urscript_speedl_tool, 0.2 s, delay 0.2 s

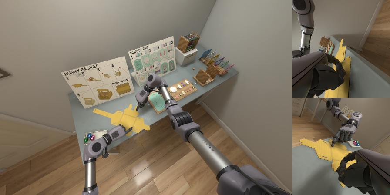R -31 688 324, -9 99 -9, -73 -12 -67, 0, tips 33 78 95, 26 110 121, 5 40 64, -11 37 59, -27 36 55. L -169 725 144, -1 85 53, -93 19 -32, 0, tips 33 -78 95, 26 -110 121, 5 -40 64, -11 -37 59, -27 -36 55. Base. Camera 728, 0 87 49, 100 0 0

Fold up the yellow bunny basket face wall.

speedl(in_tool([-0.020, -0.042, 0.032, 0.31, -0.01, 0.00]), a=5) # right
rq_move(255) # right
set_thumb([0.000, 0.000, 0.000]) # right
set_index([0.000, 0.000, 0.000]) # right
set_middle([0.000, 0.000, 0.000]) # right
set_ring([0.000, 0.000, 0.000]) # right
set_little([0.000, 0.000, 0.000]) # right
speedl(in_tool([0.000, 0.000, 0.000, 0.00, 0.00, 0.00]), a=5) # left
rq_move(255) # left
set_thumb([0.000, 0.000, 0.000]) # left
set_index([0.000, 0.000, 0.000]) # left
set_middle([0.000, 0.000, 0.000]) # left
set_ring([0.000, 0.000, 0.000]) # left
set_little([0.000, 0.000, 0.000]) # left
set_base([0.000, 0.000, 0.00])
